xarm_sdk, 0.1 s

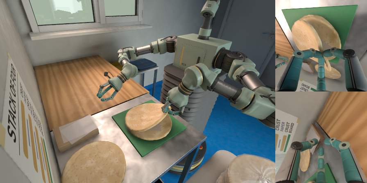R 655 -185 99, 88 0 -47, -47 0 -88, 21, tips 0 -19 147, 16 9 146, -16 9 147. L 463 146 123, 18 -33 -93, -42 82 -38, 1, tips 0 14 133, 5 -2 133, -5 -2 133. Base. Camera 903 467 583, -52 -65 -55, -79 61 3
right.set_servo_cartesian([655.1, -184.5, 99.0, -117.9, 0.0, -90.3])
right.set_gripper_position(127)
right.move_thumb(0.0, -18.6, 146.7)
right.move_index(16.2, 9.2, 146.3)
right.move_middle(-16.1, 9.1, 146.8)
left.set_servo_cartesian([462.7, 145.9, 123.4, -157.7, 0.4, -152.8])
left.set_gripper_position(4)
left.move_thumb(0.0, 14.5, 133.3)
left.move_index(5.1, -1.8, 132.6)
left.move_middle(-4.7, -1.9, 133.0)
base.move(0.0, 0.0, 0.0)

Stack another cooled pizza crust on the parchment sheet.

right.set_servo_cartesian([655.1, -184.4, 99.4, -117.9, 0.1, -90.3])
right.move_index(16.0, 9.7, 146.5)
right.move_middle(-16.0, 9.1, 146.8)
left.set_servo_cartesian([457.5, 156.8, 78.0, -157.9, 0.4, -152.7])
left.set_gripper_position(69)
left.move_thumb(0.0, -2.8, 120.5)
left.move_index(-16.8, 9.7, 110.8)
left.move_middle(16.5, 9.3, 110.4)
base.move(0.0, 0.1, 0.0)
